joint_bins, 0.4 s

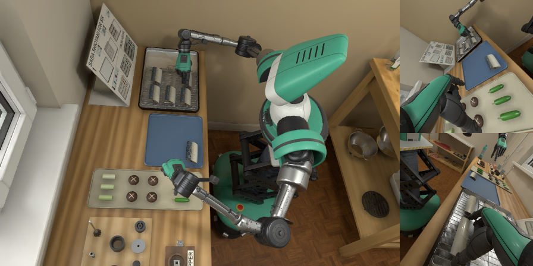R joints 41 62 -18 89 104 -99 -65, 450 -350 34, -17 2 -99, 11 99 0, 69, tips 15 -11 123, 15 100 125, 6 45 62, -10 43 56, -22 42 51. L joints 70 66 -40 100 107 -81 -54, 519 264 153, 17 -1 -99, -17 98 -4, 72, tips 15 13 123, 15 -105 124, 6 -44 74, -10 -40 66, -22 -39 59. Torso joints 183. Base. Camera 559 724 1191, -12 -53 -84, -99 3 12

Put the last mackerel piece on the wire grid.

148 117 125 150 125 128 166 188 128 127 128 128 131 127 128 127 133 128 127 132 128 127 131 128 128 128 127 128 128 128 192 128 128 128 128 128 128 128 128 128 128 128 128 128 128 128 128 128 128 128
